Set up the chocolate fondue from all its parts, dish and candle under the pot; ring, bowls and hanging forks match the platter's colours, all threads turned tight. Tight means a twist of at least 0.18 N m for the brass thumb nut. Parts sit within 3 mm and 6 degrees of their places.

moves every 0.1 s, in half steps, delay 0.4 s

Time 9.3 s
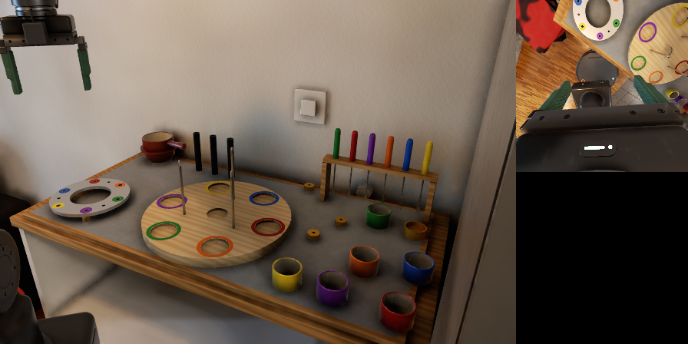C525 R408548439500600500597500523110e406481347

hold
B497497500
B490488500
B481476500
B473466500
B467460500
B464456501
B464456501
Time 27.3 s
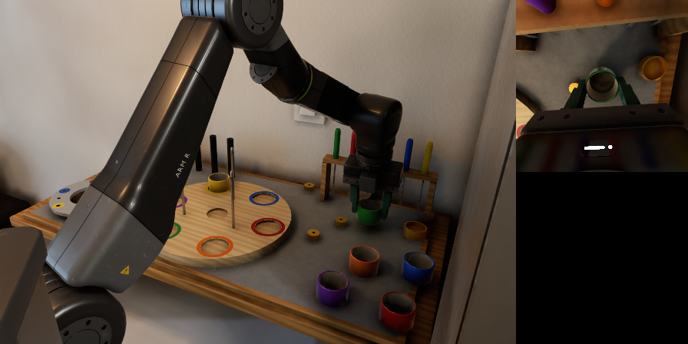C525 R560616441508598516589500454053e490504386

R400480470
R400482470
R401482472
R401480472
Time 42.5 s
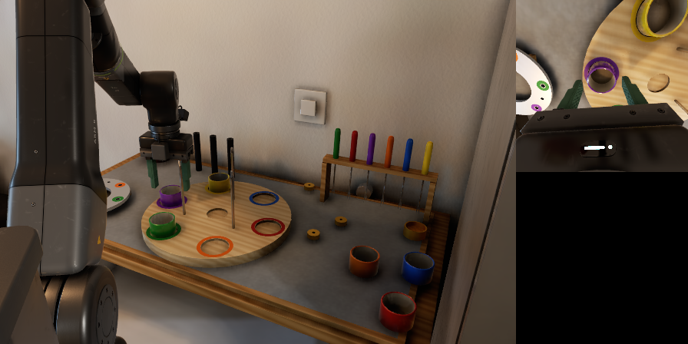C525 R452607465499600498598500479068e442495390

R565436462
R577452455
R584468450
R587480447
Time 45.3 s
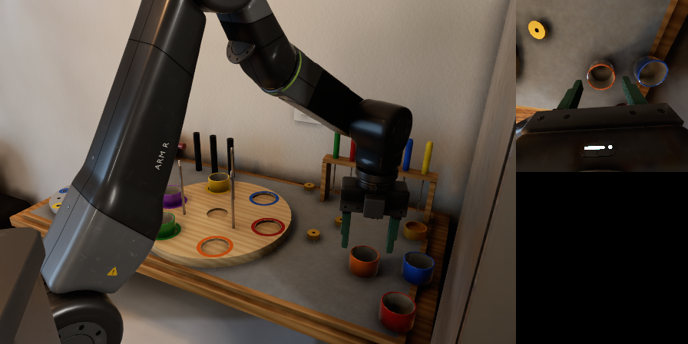C525 R554614406499600500598501479068e489497373

R496498501
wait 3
R497508499
R497520499
R497532499
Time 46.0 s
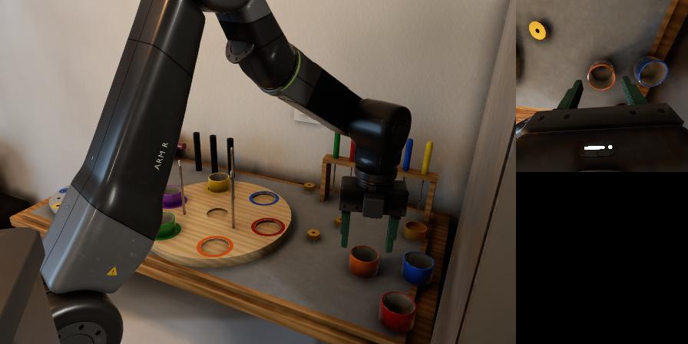C525 R553614406500600500598500479068e489497374

R497538499
R498532501
R497524499
R497512499
hold
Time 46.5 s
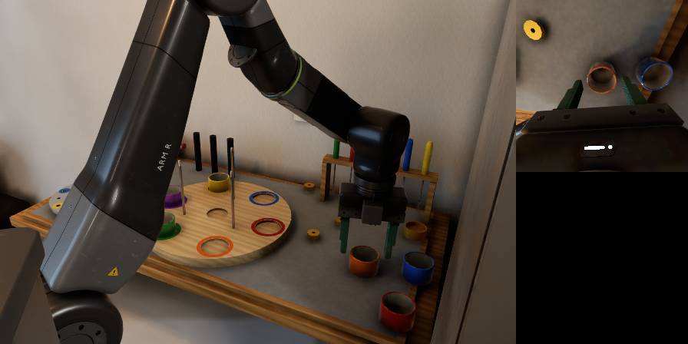C525 R553618406500600500598500479068e491498375

hold
R497498499500500500480
hold
hold
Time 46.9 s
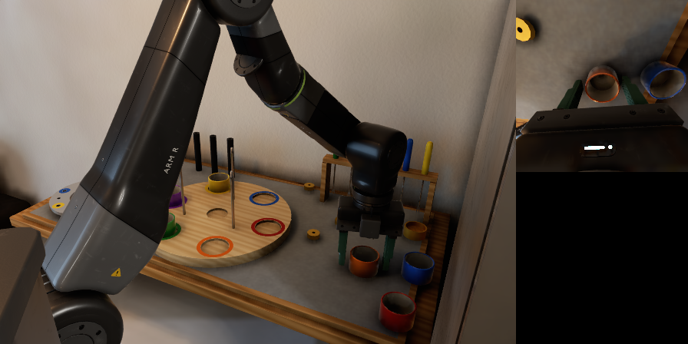C525 R553624406500600500598500479068e493501377

R500498500
hold
hold
hold
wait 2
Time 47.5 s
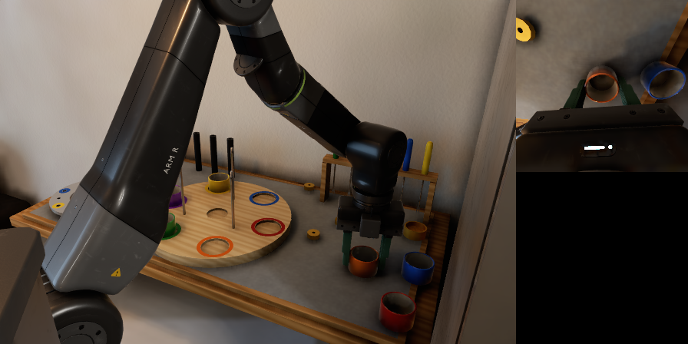C525 R553624406500600500598500479054e493501377

hold
R497484499
R496472500
R483468500
R467472504
R437478510
R411486514
R399490516
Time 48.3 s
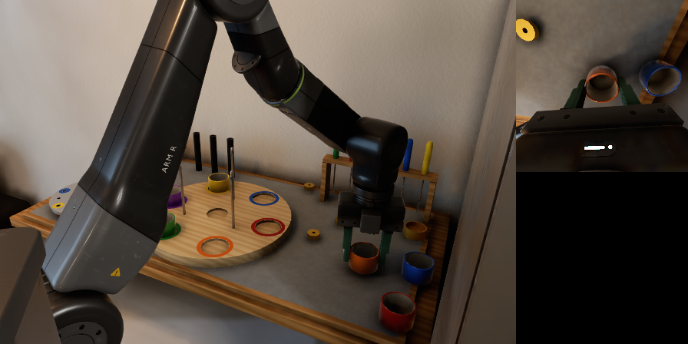C525 R553621406500600500598500479053e492499376

R399492516
R399492516
R397492517
R397492517
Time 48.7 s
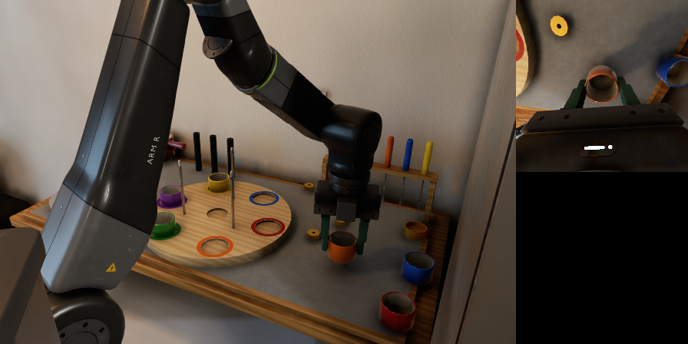C525 R537616409500600500598500479053e478493373

R397492517
R396494515
R398494514
R405494516
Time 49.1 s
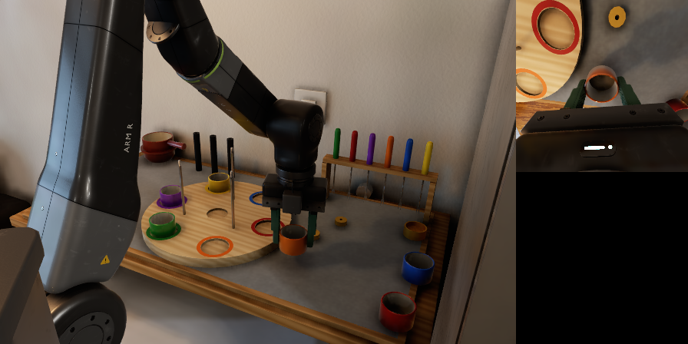C525 R517615412500600500598500479053e469489371

R417496513
R445508509
R474516504
R492512501
